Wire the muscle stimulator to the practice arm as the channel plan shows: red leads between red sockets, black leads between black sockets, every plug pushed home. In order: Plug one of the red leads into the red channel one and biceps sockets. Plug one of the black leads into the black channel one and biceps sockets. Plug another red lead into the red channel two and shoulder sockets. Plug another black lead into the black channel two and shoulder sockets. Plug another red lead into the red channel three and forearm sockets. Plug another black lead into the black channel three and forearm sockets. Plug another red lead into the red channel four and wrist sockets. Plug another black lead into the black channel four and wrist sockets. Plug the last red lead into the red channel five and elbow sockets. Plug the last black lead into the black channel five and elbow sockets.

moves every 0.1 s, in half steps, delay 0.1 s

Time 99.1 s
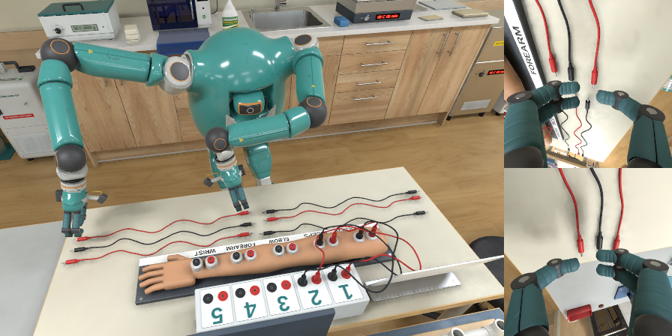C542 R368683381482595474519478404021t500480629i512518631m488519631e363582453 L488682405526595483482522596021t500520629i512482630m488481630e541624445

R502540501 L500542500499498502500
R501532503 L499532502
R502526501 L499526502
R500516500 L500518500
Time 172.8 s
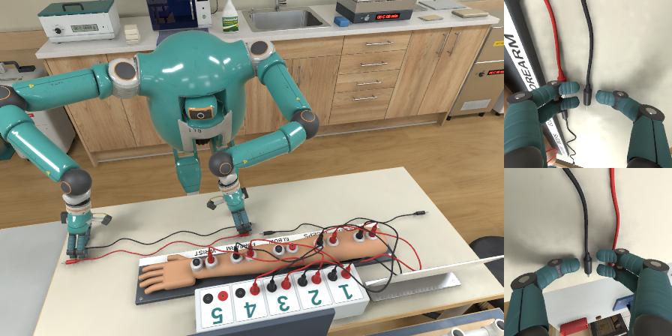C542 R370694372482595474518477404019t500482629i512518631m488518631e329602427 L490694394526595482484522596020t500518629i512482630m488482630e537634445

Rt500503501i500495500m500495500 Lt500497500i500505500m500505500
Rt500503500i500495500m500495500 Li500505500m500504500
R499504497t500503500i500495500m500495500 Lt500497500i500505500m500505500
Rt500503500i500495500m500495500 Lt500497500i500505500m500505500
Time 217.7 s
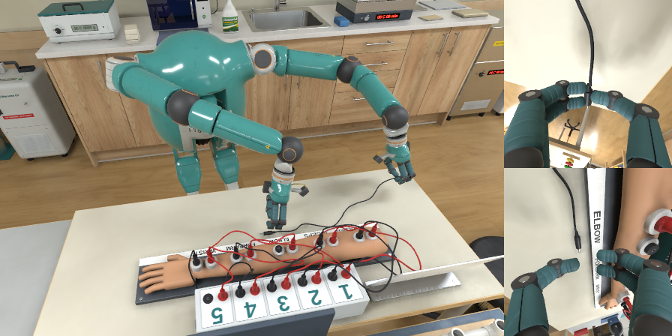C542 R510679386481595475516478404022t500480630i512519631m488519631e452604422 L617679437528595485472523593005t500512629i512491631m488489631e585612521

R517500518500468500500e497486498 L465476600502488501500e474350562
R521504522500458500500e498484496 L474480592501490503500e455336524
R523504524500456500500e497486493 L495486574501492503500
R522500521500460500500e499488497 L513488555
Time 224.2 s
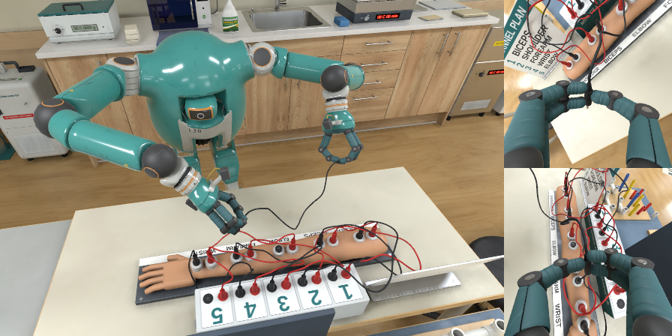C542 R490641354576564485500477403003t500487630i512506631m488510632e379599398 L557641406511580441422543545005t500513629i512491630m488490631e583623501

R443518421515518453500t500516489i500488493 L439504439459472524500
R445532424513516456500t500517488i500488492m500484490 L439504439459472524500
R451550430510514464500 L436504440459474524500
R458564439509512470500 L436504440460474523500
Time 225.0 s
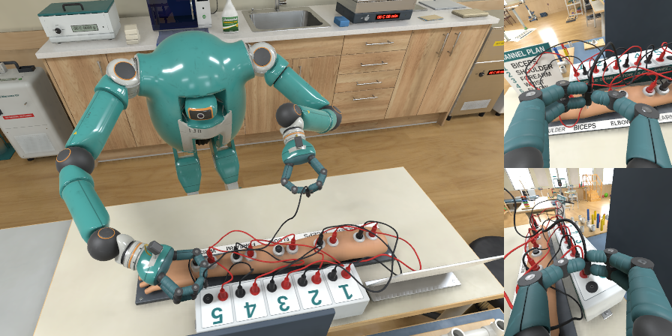C542 R470656326594523475474501403003t500487630i512506631m488510632e374637403 L530643378519542411403521489005t500513629i512491630m488490631e563654481

L439556442472482516500e410566475
L445560448476484513500e414556483
L457556460482488510500
L472544473488492504500
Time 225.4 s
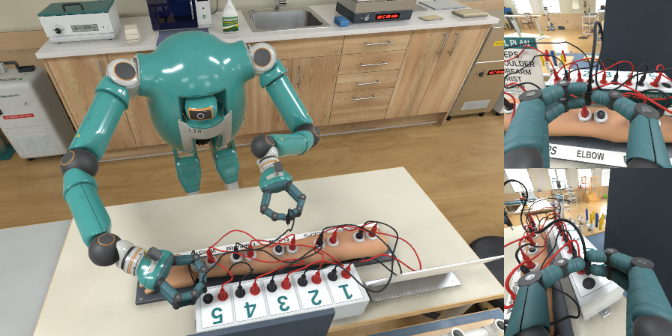C542 R470659326594522475474501403003t500487630i512506631m488510632e375639404 L518654365527526407404505473005t500513629i512491630m488490631e544668474

L487528487495496501500t500486492i500513490m500513492
L498514496
hold
L502502501
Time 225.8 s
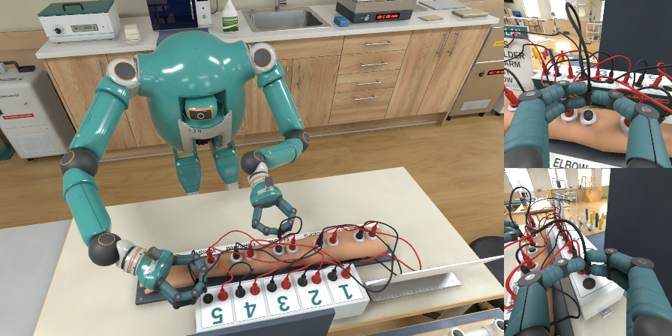C542 R470659326594522475474501403003t500487630i512506631m488510632e375639404 L514660362530521407405501469005t500513629i512491630m488490631e537672474

hold
hold
R500506500 L499506497499500502500
R500512500502500501500 L500512496
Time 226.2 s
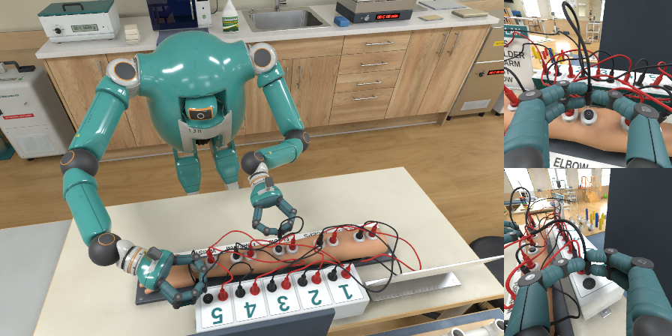C542 R470659326594522475474501403003t500487630i512506631m488510632e375639404 L514661362530521407405501469005t500513629i512491630m488490631e537672474

R503520499 L499520495500500504500
R504522498502500501500 L499522495500500504500
R503522499 L499522495501500503500e497502501
R503518499502500501500 L500518496
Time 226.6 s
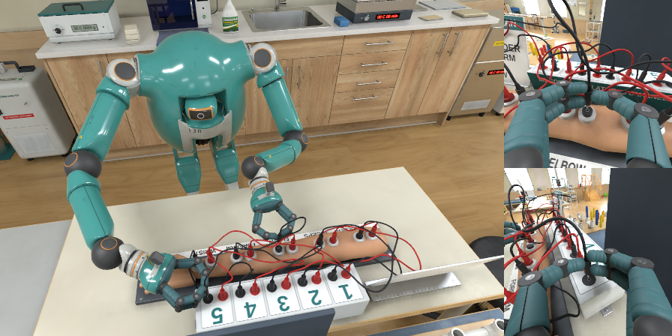C542 R471663325594523475474502403003t500487630i512506631m488510632e377640404 L514665360530522407405498469005t500513629i512491630m488490631e536673475

R501516498 L500516496499500502500
R501516498 L499518497e485512509
R500514500 L500514500e479516511
R499514502 L500514500e483514508
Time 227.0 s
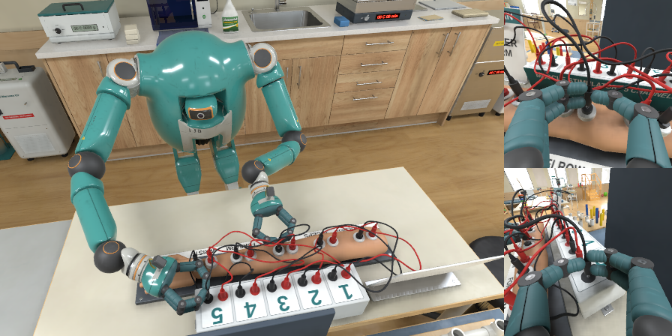C542 R471666325594523475474502403003t500488630i512506631m488510632e379642404 L514668360530522407405497469005t500512629i512491630m488490631e535674476

R500512500 Le490508505
hold
hold
L500506500
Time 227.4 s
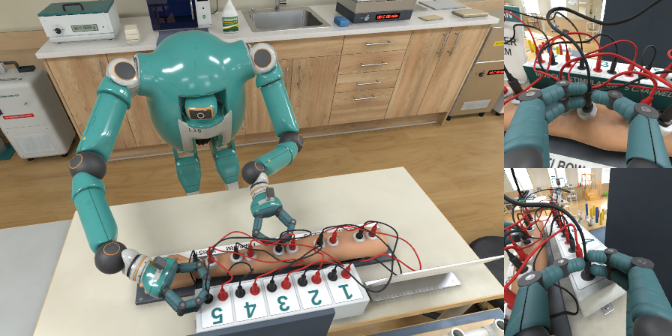C542 R471667325594523475474502403003t500488630i512506631m488510632e380642404 L514669360530522407405497469005t500512629i512491630m488490631e532676477

hold
hold
R500506500
R500508500t500521484i500484489m500480487 L500510500t500482488i500516487m500517490
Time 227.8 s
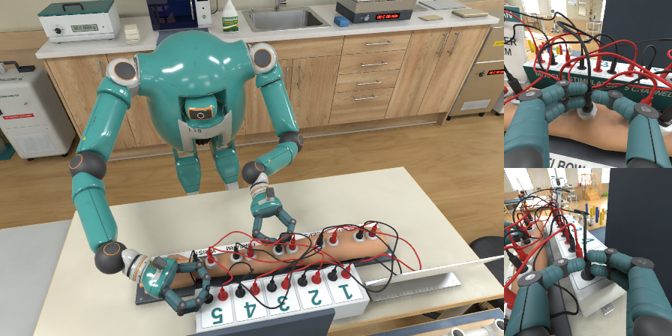C542 R471667325594523475474502403003t500488630i512506631m488510632e380642404 L514669360530522407405497469005t500512629i512491630m488490631e532676477

R500514500t500522483 L500514500t500481487i500517487
R500520500i500483488 L500522500m500518489
R500528500m500479486 L500530500
R500536500501500503500 L502534501
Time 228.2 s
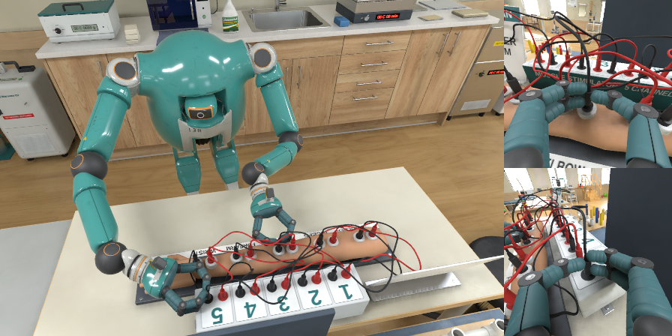C542 R471667325594523475474502403003t500488630i512506631m488510632e381643404 L514670360529521407405497469005t500512629i512491630m488489631e532676478

R500532500 L502532501
R500534500 L502534501t500481485i500516489m500518488
R500536500
L502534501506498501500
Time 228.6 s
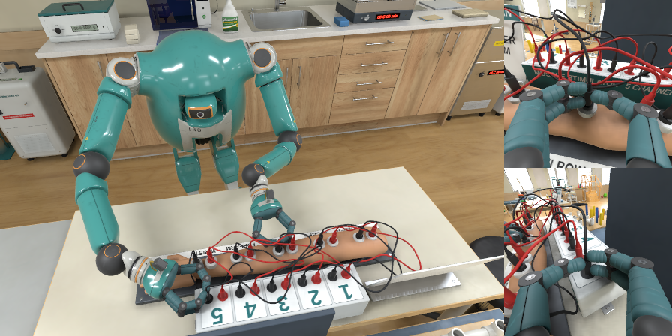C542 R471668325594522475474501404003t500488630i512506631m488510632e382643405 L514671360529520406405497470005t500512630i512491631m488489631e531677478

hold
hold
R500526500 L502524501504500500500
R500518500502500501500 L500516500502500501500
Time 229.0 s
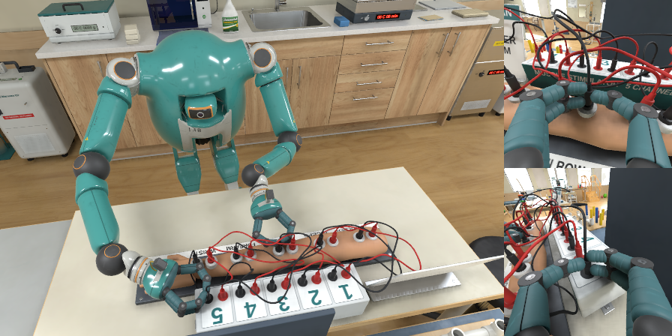C542 R471668325594522475474502404003t500488630i512506631m488510632e382644405 L514671360530520407405497469005t500512630i512491631m488489631e531677478

R500508500 L500506500
R499500502500500500500 L500500500500500500500e507498500
R499498502 L500498500
hold
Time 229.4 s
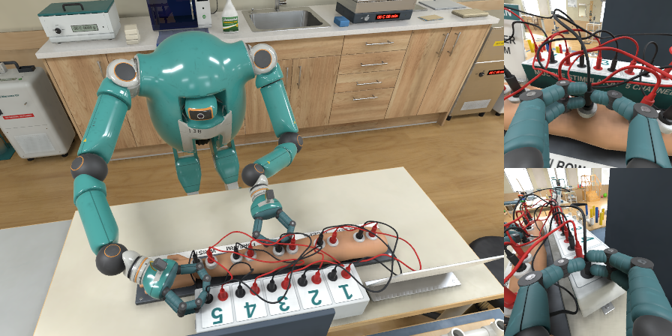C542 R471668325594522475474502404003t500488631i512506631m488510632e380644405 L514671360530520407405498469005t500512630i512491631m488489631e532677478

hold
Rt500521484i500484489m500481488
Rm500480487 Lt500485489i500512492m500514491
Rt500515489i500490493m500486491 Lt500495497i500505498m500505498
Rt500503496i500502497m500499496 Lt500501500i500499500m500499500
Rt500494499i500511500m500508499 Lt500502500i500498500m500498500
